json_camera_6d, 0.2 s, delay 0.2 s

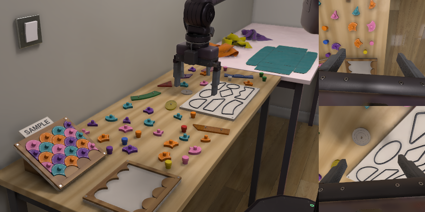R 156 -140 1600, 3 97 23, 96 -10 27, 110. L 104 -56 1060, -1 91 41, 83 23 -51, 110. Base. Camera 609, 1 -92 -40
{"right": {"position": [0.156, -0.140, 1.600], "rotation": [-0.284, -0.213, 0.935, 0.958, -0.095, 0.269], "gripper": 0.110}, "left": {"position": [0.104, -0.056, 1.060], "rotation": [0.556, -0.334, 0.761, 0.831, 0.233, -0.505], "gripper": 0.110}, "base": [0.000, 0.000, 0.000]}

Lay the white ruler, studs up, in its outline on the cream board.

{"right": {"position": [0.128, -0.163, 1.600], "rotation": [-0.488, -0.328, 0.809, 0.873, -0.180, 0.453], "gripper": 0.110}, "left": {"position": [0.104, -0.057, 1.060], "rotation": [0.556, -0.334, 0.761, 0.831, 0.233, -0.505], "gripper": 0.110}, "base": [0.000, 0.000, 0.000]}
